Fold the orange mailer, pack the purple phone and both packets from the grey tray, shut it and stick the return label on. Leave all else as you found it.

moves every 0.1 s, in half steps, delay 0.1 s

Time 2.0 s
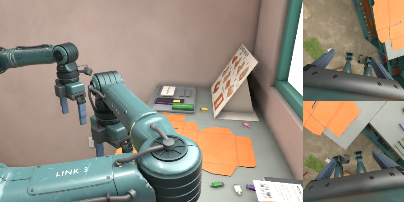C522 R474603392500600499569499428110e505556325 L433597450500600499569499428110e362551474

hold
R500496500 L500496500
R500484500e500484500 L500484500e500484500
R500468500e500466500 L500468500e500466500
R500454500e500456500 L500454500e500456500
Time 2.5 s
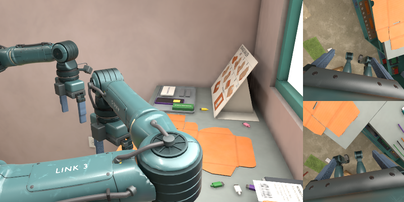C522 R474600392500600499569499428110e505555325 L433594450500600499569499428110e362550474

R500448500e500454500 L500448500e501454498
R500456500e500460500 L500456500e501460498
R500466500e500466500 L500466500e500466500
R500466500e500466500 L500466500e500466500
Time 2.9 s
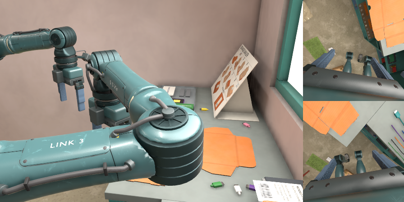C522 R474590392500600499569499428110e505545325 L433584450500600499569499428110e362540474

R500466500e500466500 L500466500e500466500
R500468500e500468500 L500468500e500468500
R500470500e500468500 L500470500e500468500
R500468500e500468500 L500468500e500468500
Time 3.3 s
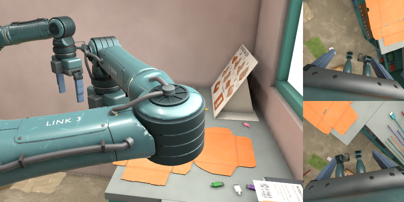C522 R474583392500600499569499428110e505538325 L433576450500600499569499428110e362533474

R500472500e500470500 L500472500e500470500
R500484500e500478500 L500484500e499478502
hold
hold
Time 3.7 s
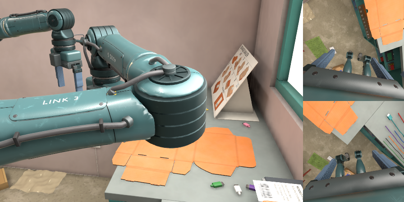C522 R474578392500600499569499428110e505532325 L433571450500600499569499428110e362526474

hold
hold
hold
L500500500 B500501499
B501503497
